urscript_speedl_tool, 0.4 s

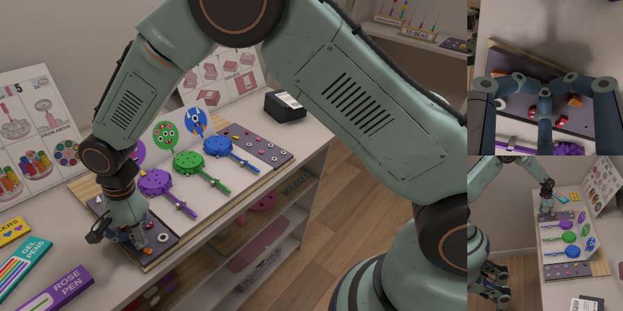R -198 586 433, 1 100 0, -66 1 75, 11, tips 0 -14 132, 12 6 131, -12 7 132. Base. Camera 606, 3 62 78, 100 -4 0

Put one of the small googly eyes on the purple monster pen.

speedl(in_tool([-0.003, 0.003, -0.063, 0.00, 0.00, 0.01]), a=5)
rq_move(255)
set_thumb([0.000, 0.000, 0.000])
set_index([0.000, 0.000, 0.000])
set_middle([0.000, 0.000, 0.000])
set_base([0.000, 0.000, 0.000])
